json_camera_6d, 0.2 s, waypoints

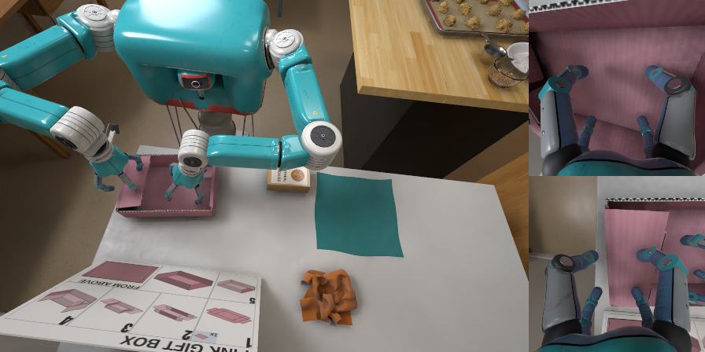R -386 5 703, -5 47 88, 73 62 -29, 69, tips 0 -42 123, 43 0 123, 0 41 123, -42 0 123. L -238 33 761, -36 44 82, 64 -52 57, 100, tips 0 57 123, 57 0 123, 0 -57 123, -57 0 123. Base. Camera 1488, 5 -46 -88
{"right": {"position": [-0.386, 0.005, 0.703], "rotation": [0.683, -0.629, 0.370, 0.729, 0.622, -0.288], "gripper": 0.069, "thumb": [0.000, -0.042, 0.123], "index": [0.043, 0.000, 0.123], "middle": [0.000, 0.041, 0.123], "ring": [-0.042, 0.000, 0.123]}, "left": {"position": [-0.238, 0.033, 0.761], "rotation": [-0.678, -0.729, 0.094, 0.638, -0.520, 0.567], "gripper": 0.100, "thumb": [0.000, 0.057, 0.123], "index": [0.057, 0.000, 0.123], "middle": [0.000, -0.057, 0.123], "ring": [-0.057, 0.000, 0.123]}, "base": [0.000, 0.000, 0.000]}

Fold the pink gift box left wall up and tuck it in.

{"right": {"position": [-0.385, 0.012, 0.716], "rotation": [0.683, -0.631, 0.369, 0.729, 0.622, -0.286], "gripper": 0.071, "thumb": [0.000, -0.041, 0.123], "index": [0.044, 0.000, 0.124], "middle": [0.000, 0.043, 0.123], "ring": [-0.042, 0.000, 0.123]}, "left": {"position": [-0.238, 0.038, 0.769], "rotation": [-0.666, -0.741, 0.091, 0.643, -0.507, 0.574], "gripper": 0.100, "thumb": [0.000, 0.057, 0.124], "index": [0.057, 0.000, 0.123], "middle": [0.000, -0.057, 0.123], "ring": [-0.058, 0.000, 0.123]}, "base": [0.001, 0.000, 0.000]}
